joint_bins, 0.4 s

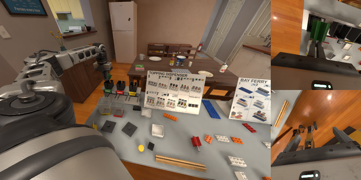R joints 103 78 -98 143 -84 91 -116, 271 -259 260, 0 0 -100, 0 -100 0, 110. L joints 76 86 -75 68 -91 91 18, 357 624 234, 0 -1 -100, 59 -81 1, 7. Torso joints 473. Base. Head 45 38. Camera 101 61 579, 56 56 -61, 71 -71 0

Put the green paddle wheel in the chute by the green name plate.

128 128 128 128 128 128 128 255 121 125 125 117 131 117 117 0 128 128 128 128 128 128
